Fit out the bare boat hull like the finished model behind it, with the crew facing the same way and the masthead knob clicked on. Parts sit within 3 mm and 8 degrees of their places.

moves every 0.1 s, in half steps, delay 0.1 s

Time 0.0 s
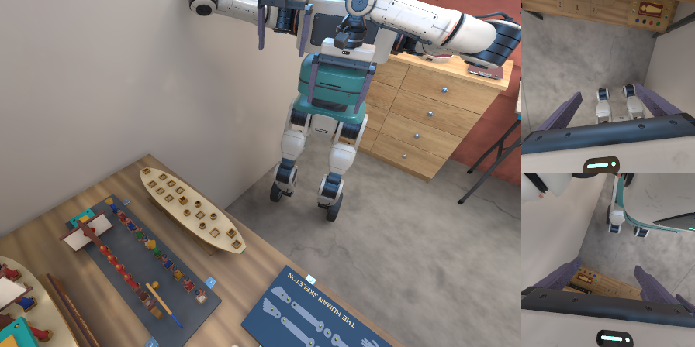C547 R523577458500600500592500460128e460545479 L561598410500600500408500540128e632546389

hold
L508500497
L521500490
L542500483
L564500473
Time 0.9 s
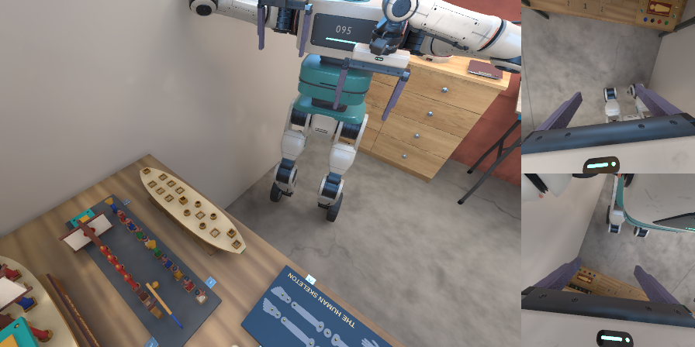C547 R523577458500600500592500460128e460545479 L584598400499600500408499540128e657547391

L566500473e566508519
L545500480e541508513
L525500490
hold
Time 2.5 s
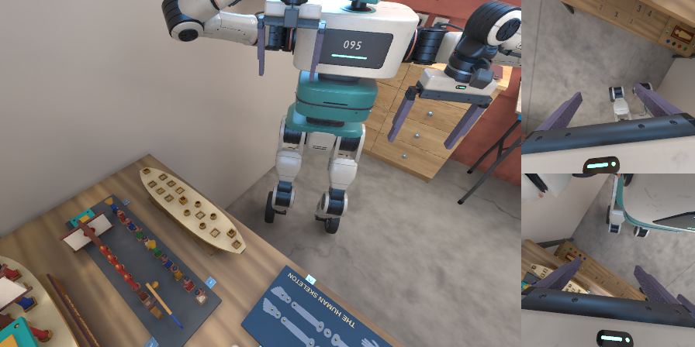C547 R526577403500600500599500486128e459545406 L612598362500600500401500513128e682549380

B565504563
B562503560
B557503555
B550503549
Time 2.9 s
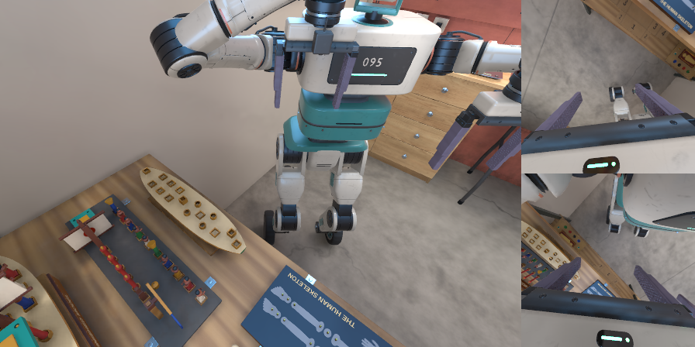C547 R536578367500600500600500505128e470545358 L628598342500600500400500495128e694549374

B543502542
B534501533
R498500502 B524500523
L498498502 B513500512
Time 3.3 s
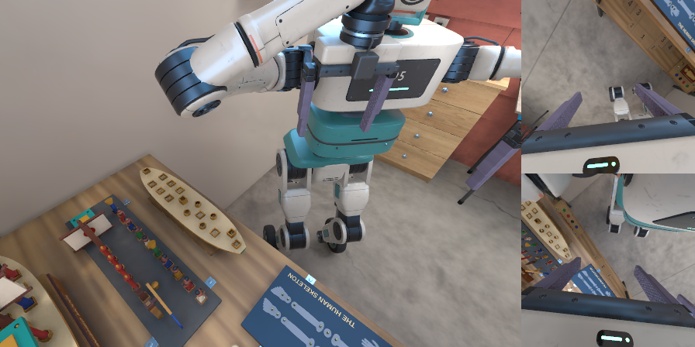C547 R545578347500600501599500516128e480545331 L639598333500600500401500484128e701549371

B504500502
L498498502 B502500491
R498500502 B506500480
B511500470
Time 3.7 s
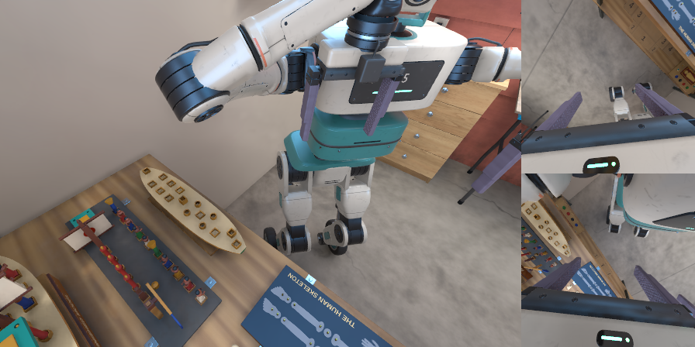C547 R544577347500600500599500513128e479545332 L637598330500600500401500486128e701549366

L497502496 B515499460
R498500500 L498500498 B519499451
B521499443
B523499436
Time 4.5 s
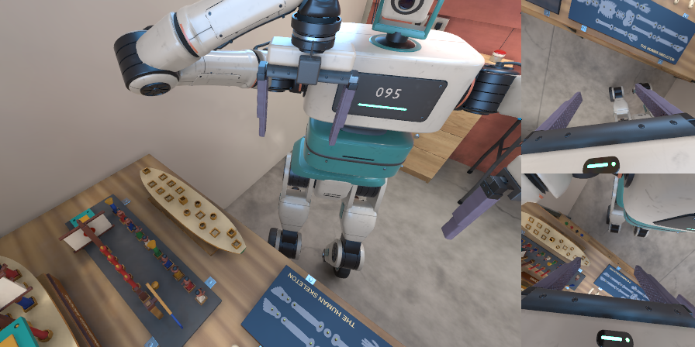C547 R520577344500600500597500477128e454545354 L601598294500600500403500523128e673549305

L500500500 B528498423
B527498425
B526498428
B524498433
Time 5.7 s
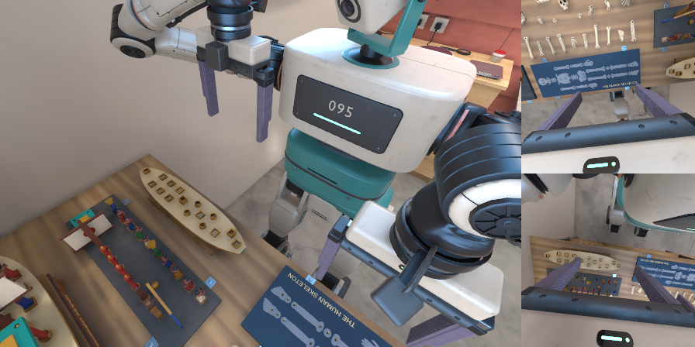C547 R493578354500600500577500436128e438545391 L544598273500600500423500564128e613549251

hold
R500500500
hold
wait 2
R499500496500502500500
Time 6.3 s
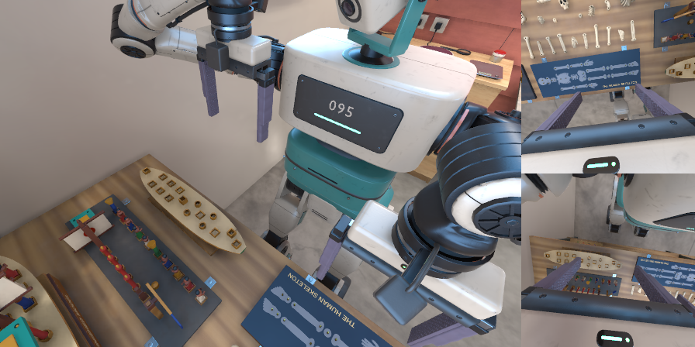C547 R493577354500600500577500436128e438545391 L544598273500600500423500563128e614549251

R501504484501512496500
R502510461503530491500e501502492
R498520438504548487500e501504492
R490532418506562485500e500506490
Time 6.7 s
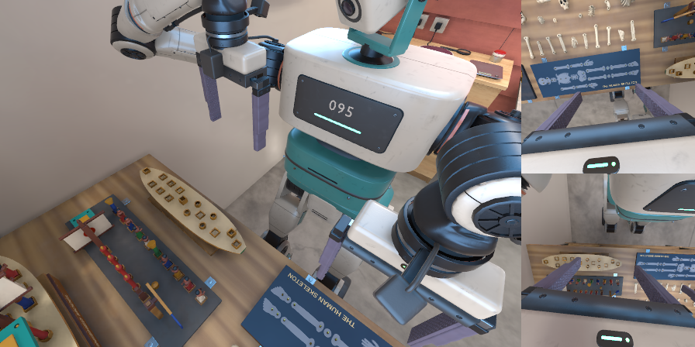C547 R493580345506600502561497421128e438545389 L544598273500600500423500563128e614549251

R476548403506576487500e501510484
R455564392507588493500e501512482
R435580391508592499500e501510484
R416594400507592505500e502510486
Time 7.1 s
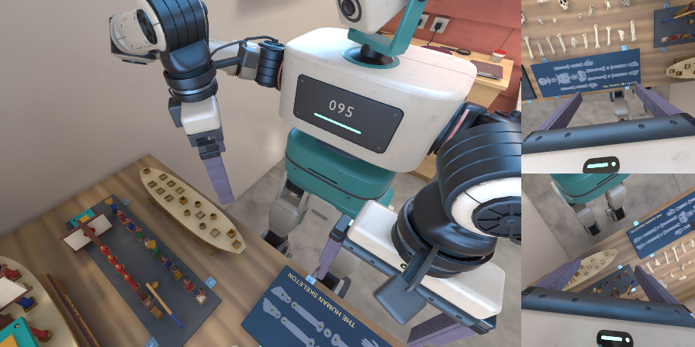C547 R484593323514599502503501400128e439548385 L544598273500600500423500563128e614549251

R401598417504586510500e500514488
R394594439502576514500e500510490
R402584458503564516500e501508492
R419564475501548516500e501506494
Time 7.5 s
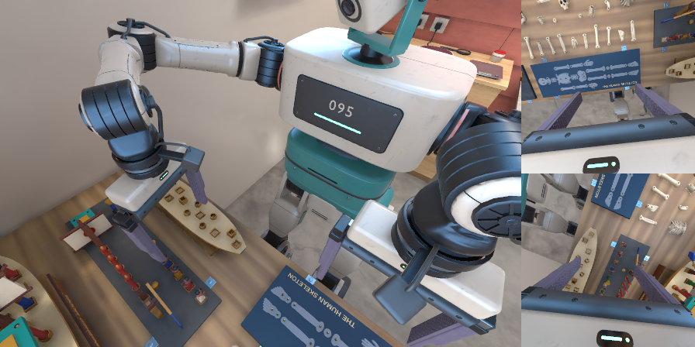C547 R462614309506600501447504415128e439550382 L544598273500600500423500564128e614549251

R445540487500530512500e500502500
R473516494497514507500
hold
R500500500
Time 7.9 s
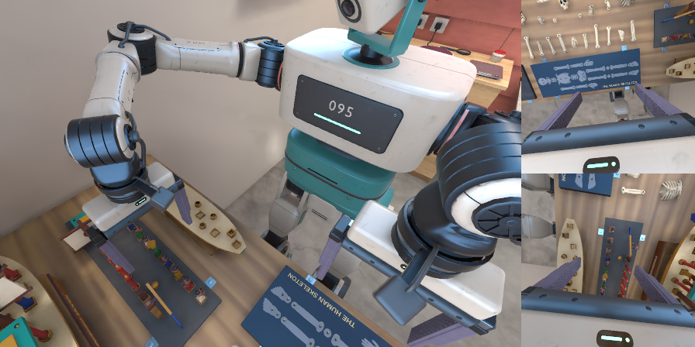C547 R454619308500600500435500424128e439550382 L544598273500600500423500564128e614549251

hold
R500500500500500500460
R500504500500500500460
R500512500500500500460
R500518500
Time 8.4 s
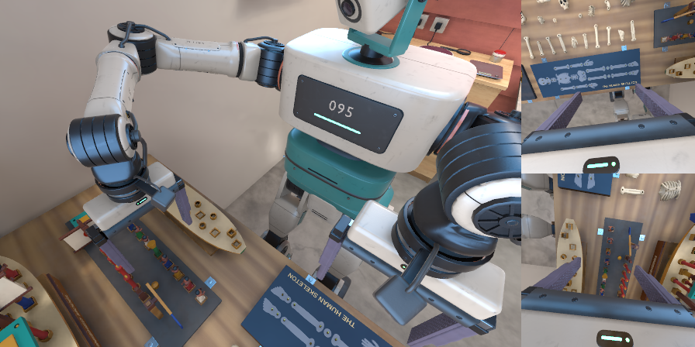C547 R455620308500600500435500424128e439551382 L544598273500600500423500563128e614549251

R500520500
R502520500500500500460
R502520500500500500460
R502526500500498500460
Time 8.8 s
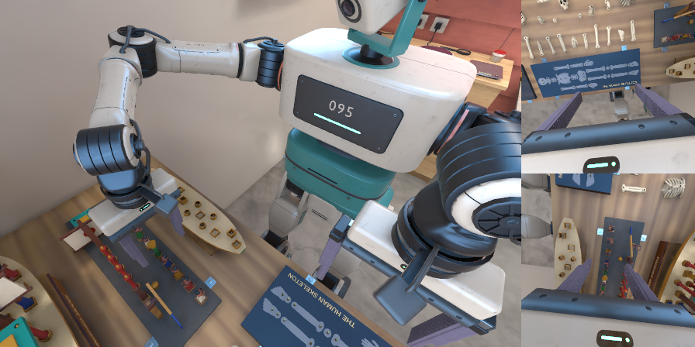C547 R455625308500600500435500424050e439553381 L544598273500600500423500563128e614549251

R500536500500498500479
R502556498
R502574498
R502586498
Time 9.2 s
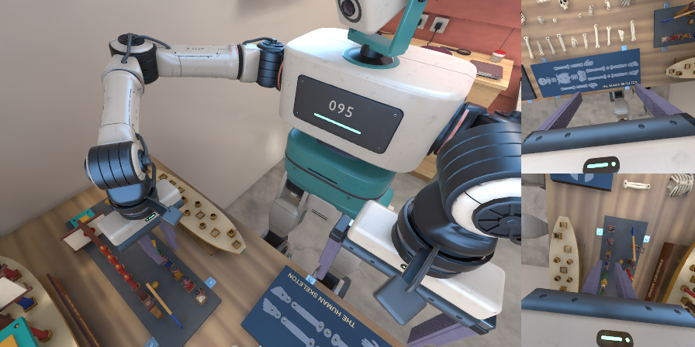C547 R455634307500600500436500423029e438558380 L544598273500600500423500564128e614549251

R502588498500500500500
R502578500
R500558500
R500534500
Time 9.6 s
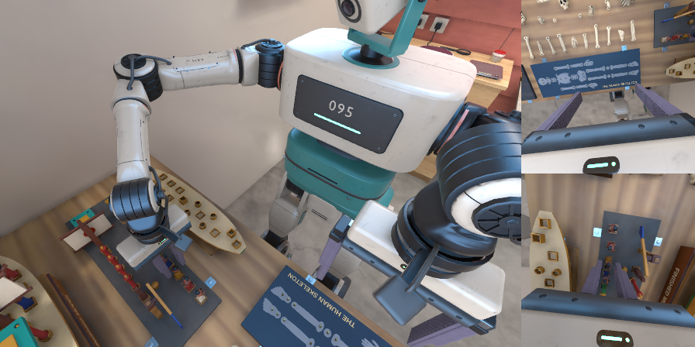C547 R455652307500600501436501423029e439566378 L544598273500600500423500564128e614549251

R500514500500500500471
hold
hold
hold
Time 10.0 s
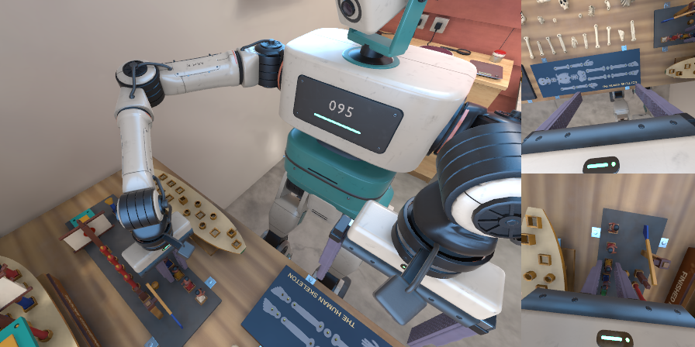C547 R455655307500600500436500423017e439567377 L544598273500600500423500564128e614549251

hold
R500492500
R500482502
R502458514e494472515 Le502500500
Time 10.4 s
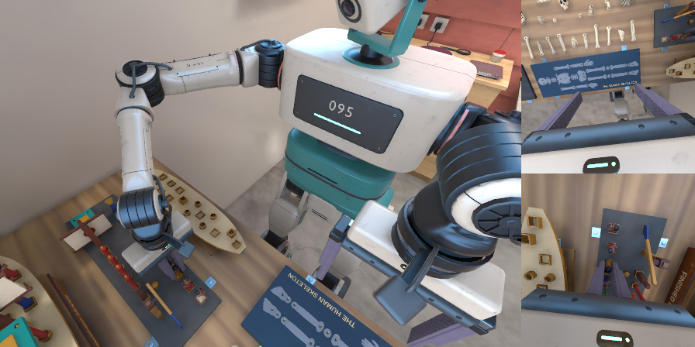C547 R455654307500600500436500423016e439567378 L544598273500600500423500564128e614549251

R508432535
R516418568
R525420601
R528444619
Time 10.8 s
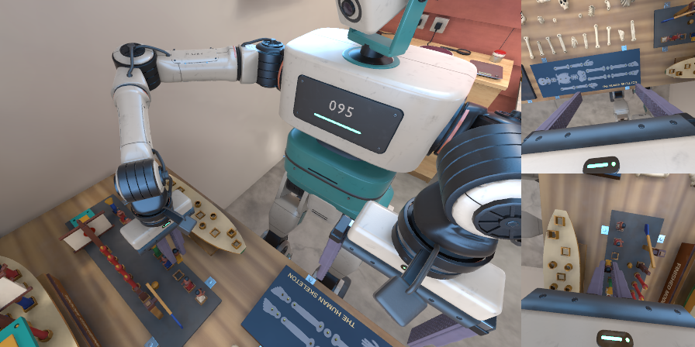C547 R458639318500600499436499423016e436558392 L544598273500600500423500564128e614549251

R529478623
R525508603
R516528572e503508554
R509528541
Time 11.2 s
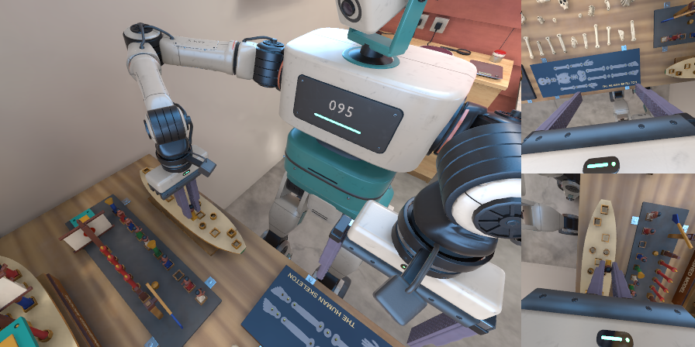C547 R464636342500600499436499423016e435558412 L544598273500600500423500564128e614549251

hold
R503504504
hold
R500500500
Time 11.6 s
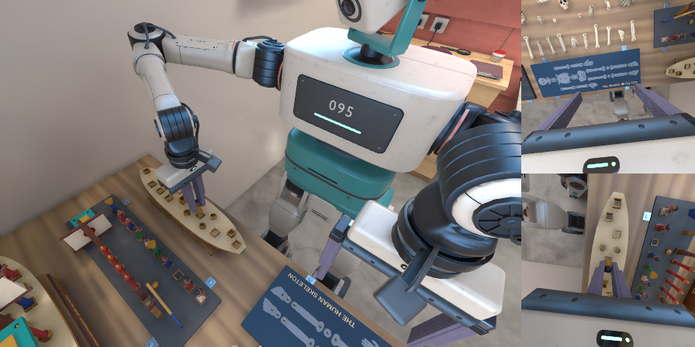C547 R465638345500600500436500423016e435559413 L544598273500600500423500563128e614549251

R500502500
R500508500
R500512500
R500514500
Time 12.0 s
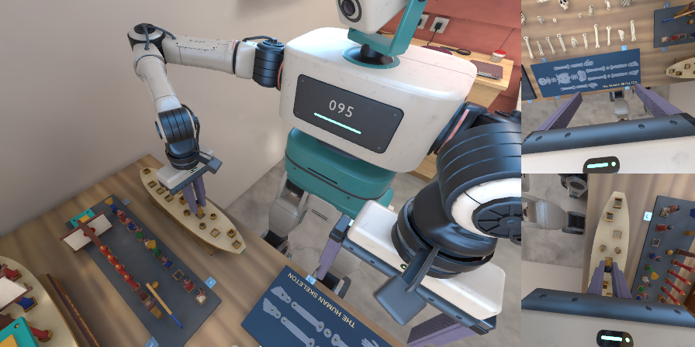C547 R465640345500600500436500423016e435560413 L544598273500600500423500564128e614549251

R500514500
R500512500
hold
hold
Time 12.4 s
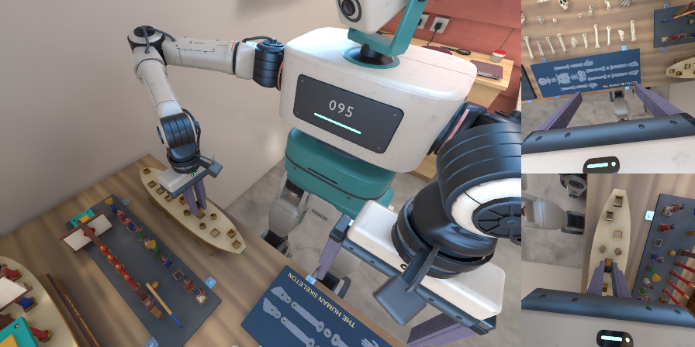C547 R465642345500600500436500423016e435560412 L544598273500600500423500564128e614549251

R500500500500500500510
hold
hold
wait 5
R500500498500500500506
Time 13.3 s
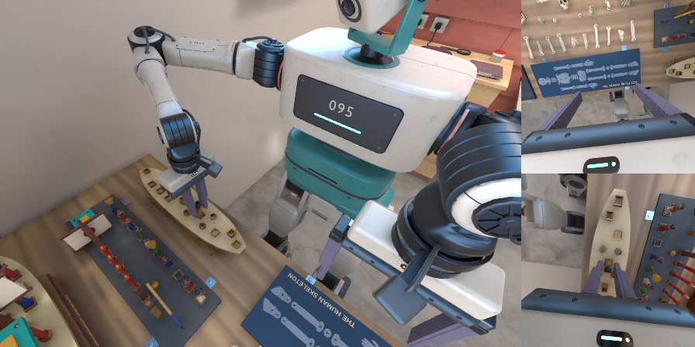C547 R465642345500600500436500423026e435560412 L544598273500600500423500564128e614549251

R500488498
R500470500
R494450491
R486438476
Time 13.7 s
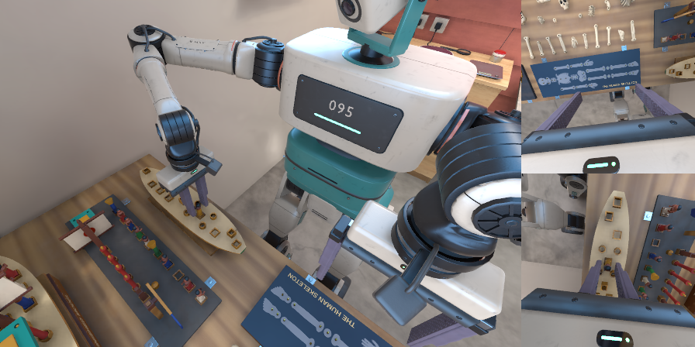C547 R465638345500600500436500423032e435558413 L544598273500600500423500564128e614549251

R471450450
R459478424
R450502409e501492423
R447516403e505496420
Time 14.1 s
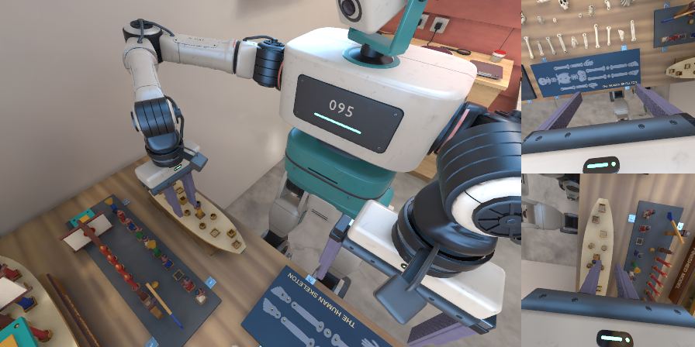C547 R457629332501600501436501423032e435555401 L544598273500600500423500563128e614549251

R451538413
R460568432
R474574456
R488562480
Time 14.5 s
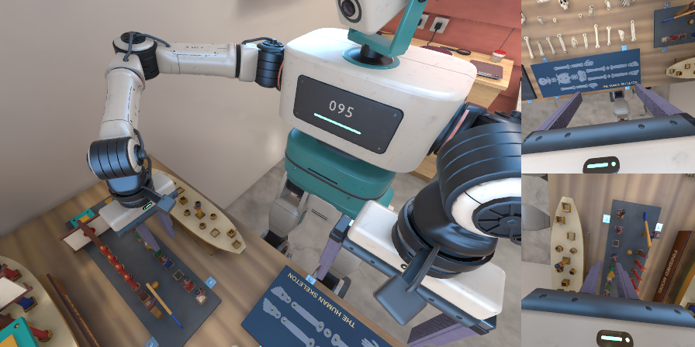C547 R448640315501600501436502423032e436560387 L544598273500600500423500564128e614549251

R495538495
R498516500498500502500
hold
hold
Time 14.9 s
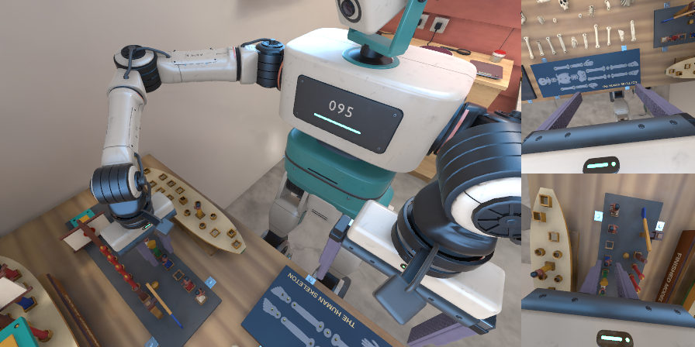C547 R447646313500600501436500423032e437562386 L544598273500600500423500564128e614549251

R500502500
R500516500
R498532502
R498540502
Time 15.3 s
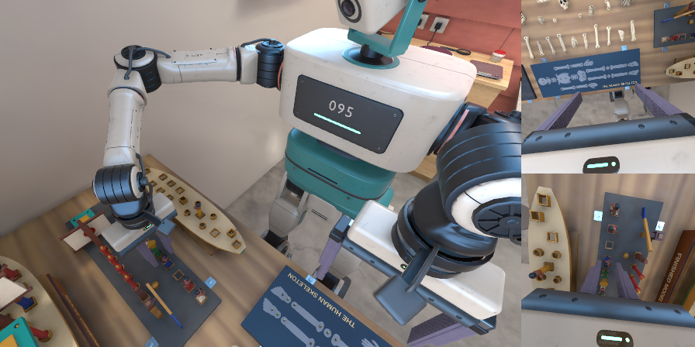C547 R447649314500600500436500423032e437564386 L544598273500600500423500564128e614549251

R500536500
R502522500
R500508498498498500467
hold
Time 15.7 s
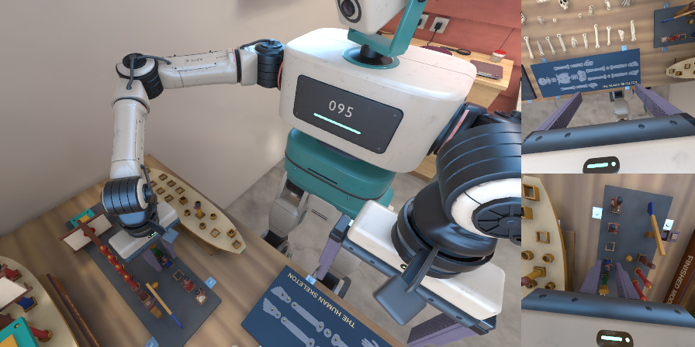C547 R446655314500600500437500423032e437567385 L544598273500600500423500563128e614549251

R500502502500500500500
hold
R500500500
hold
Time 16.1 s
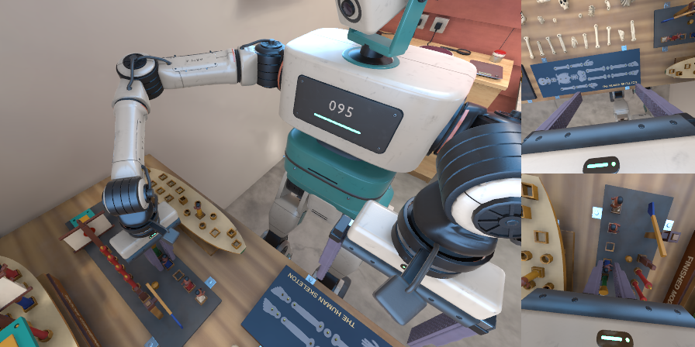C547 R447655314500600500437500423018e437567385 L544598273500600500423500563128e614549251

R500498500
R500488500
R500472502500502500500
R501446516500516500500
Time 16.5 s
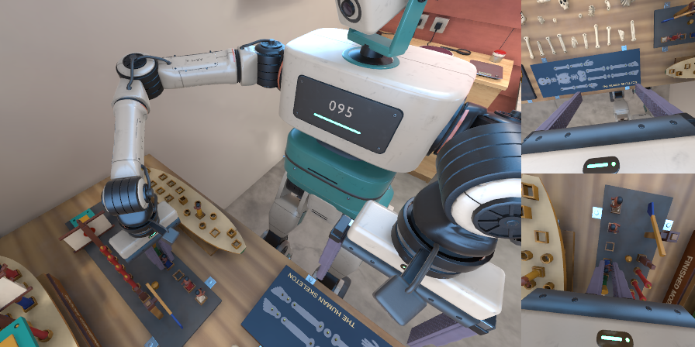C547 R446654314500600500437500423018e436565386 L544598273500600500423500563128e614549251

R498422535500534500500
R496410563500556500500e492452570
R497414588500574500500
R497438604500584500500
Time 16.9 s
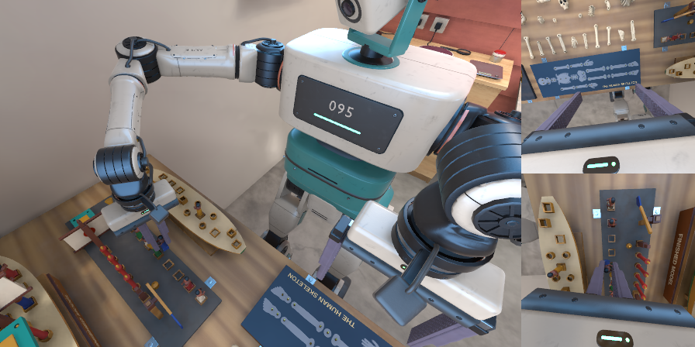C547 R446634327499600499411498454018e435557401 L544598273500600500423500564128e614549251

R496466610502588500500
R495486612502588500500
R495500612502586502500
R496518608502586502500
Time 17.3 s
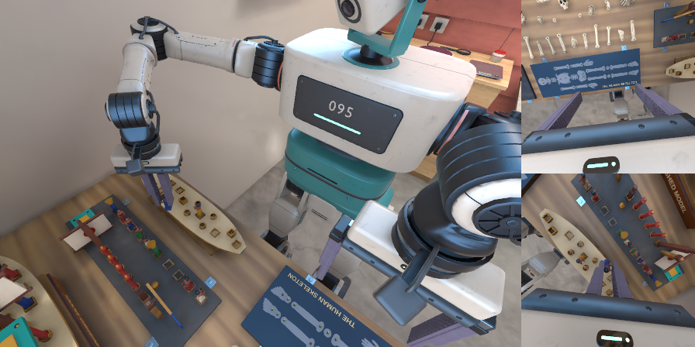C547 R445630351498600500402498518018e438559426 L544598273500600500423500564128e614549251

R496532598502582502500
R496540572504562499500
R497540545502540500500
R499526520502520500500
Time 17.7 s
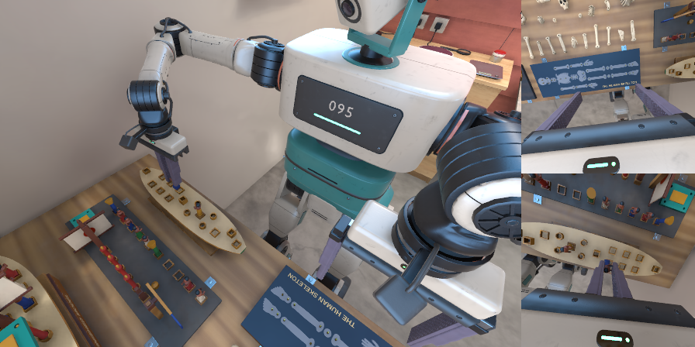C547 R445636366498600502420497560018e444564441 L544598273500600500423500563128e614549251

hold
R500500500500500500500
hold
R500500500
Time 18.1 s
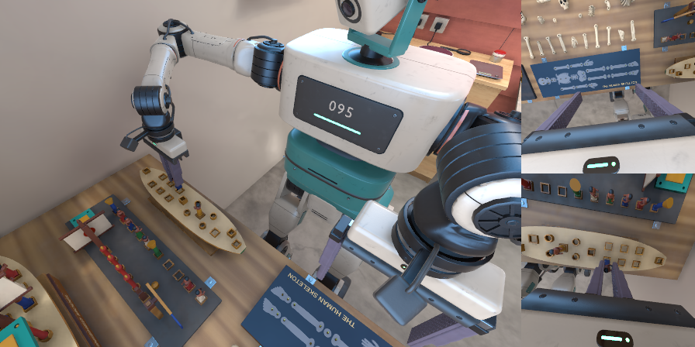C547 R445638368498600502423497564018e444564441 L544598273500600500423500563128e614549251

R500504498
R500510498500498500500
R500514500
R500514500
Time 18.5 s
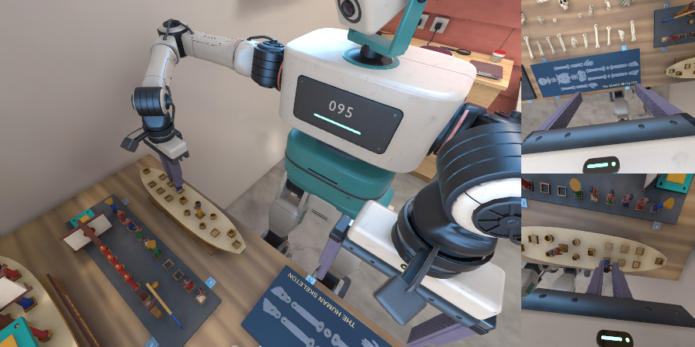C547 R445640368498600502423497563018e444564441 L544598273500600500423500564128e614549251

R500512498
R500510500
hold
hold
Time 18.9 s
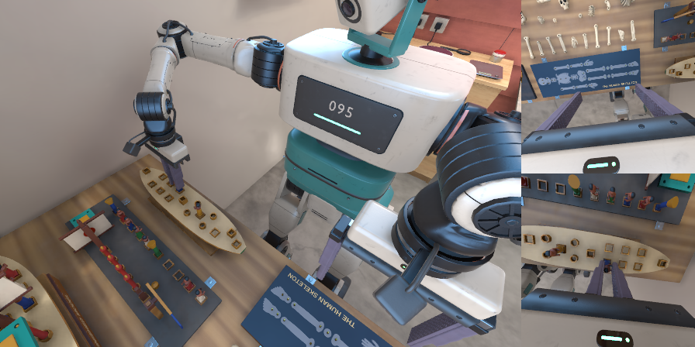C547 R445642368498600502423497563018e444565441 L544598273500600500423500564128e613549251

R500500500
hold
R500500500500500500511
hold
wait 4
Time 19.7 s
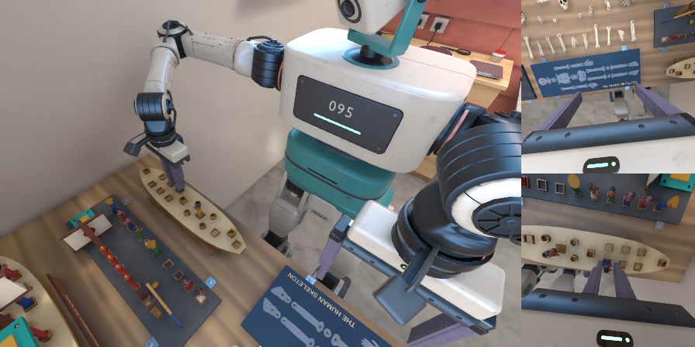C547 R445642368498600502423497563029e444565441 L544598273500600500423500564128e614549251

R500496500500500500506
R500480498500502500500
R499462494500506500500
R497452480500524500500
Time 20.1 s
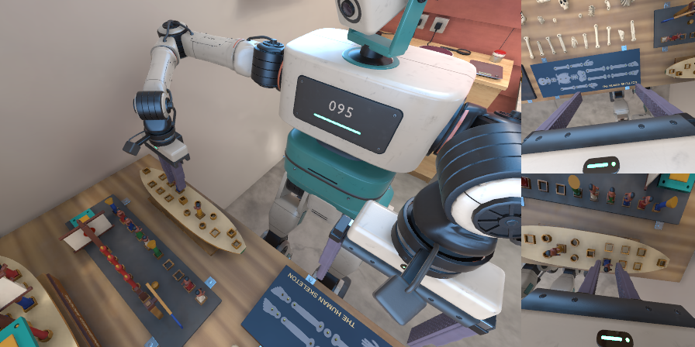C547 R445639368498600502423497564035e444564441 L544598273500600500423500564128e614549251

R494452463500546500500e484474462
R490470441500564500500
R487490423498576500500
R487500413498582498500
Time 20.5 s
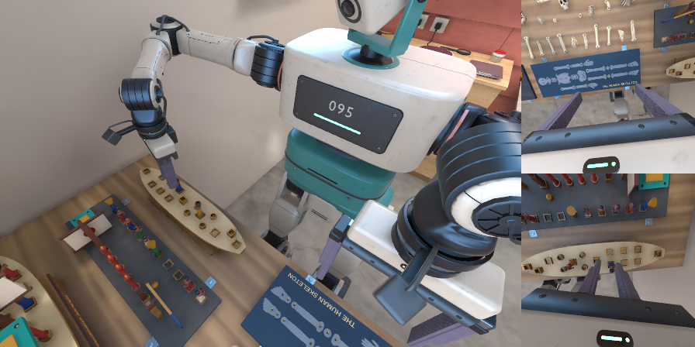C547 R443631357499600502453497588035e439559428 L544598273500600500423500563128e613549251

R486500407498582498500
R486502405498582500500
R487510409498582500500
R488532415496582501500e497498419
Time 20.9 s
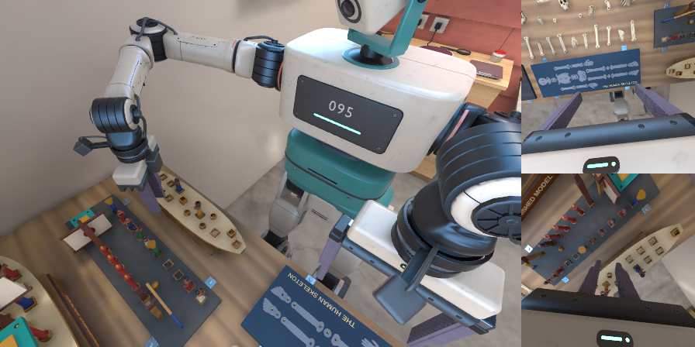C547 R440632337500600502514498599035e435557408 L544598273500600500423500564128e613549251

R488556427496576503500
R489558449498558502500
R493548471498538502500
R498528488498518502500
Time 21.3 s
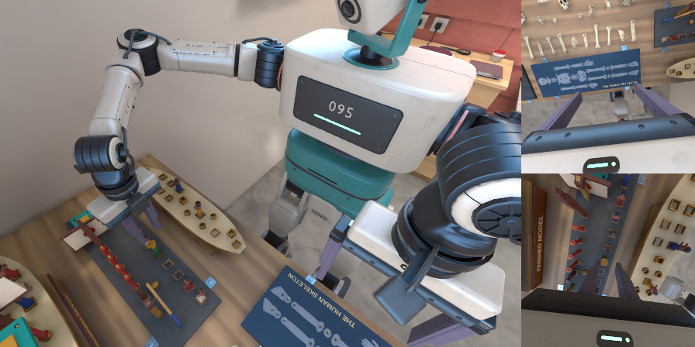C547 R437642323500600501560499580035e435559395 L544598273500600500423500564128e613549251

hold
hold
R498500500
hold
